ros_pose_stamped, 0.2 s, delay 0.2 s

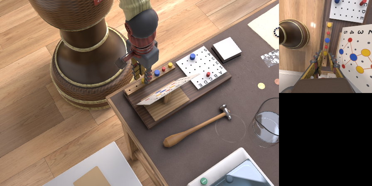R 575 -146 78, -1 -1 -100, 100 -6 -1, 22. Camera 934 -499 970, -33 30 -90, 73 69 -3
pose: {position: {x: 0.5748, y: -0.1461, z: 0.0777}, orientation: {x: 0.729, y: 0.685, z: -0.004, w: 0.000}}
gripper: {position: 0.0224}

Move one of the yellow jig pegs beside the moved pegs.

pose: {position: {x: 0.5753, y: -0.1450, z: 0.0620}, orientation: {x: 0.729, y: 0.685, z: -0.004, w: 0.000}}
